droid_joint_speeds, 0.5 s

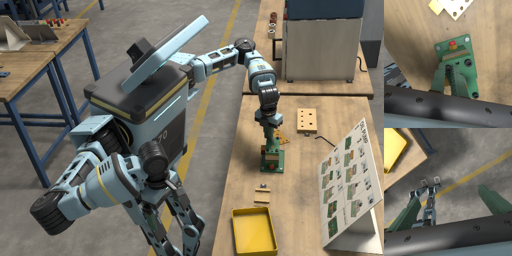R joints 119 74 -83 121 -73 108 -130, 339 -360 321, 0 0 -100, 0 -100 0, 110. L joints 103 70 -104 121 83 -79 131, 368 339 111, 0 0 -100, 98 -18 0, 12. Torso joints 503. Base. Camera 910 -942 1196, -48 65 -59, 85 52 -11

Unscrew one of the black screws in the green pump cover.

[0.00, 0.00, 0.00, 0.00, 0.00, 0.00, 0.00, 0.00, -0.05, 0.00, 0.06, -0.01, 0.01, -0.03, 0.75, 1.00, -0.001, 0.000, 0.000, 0.000]
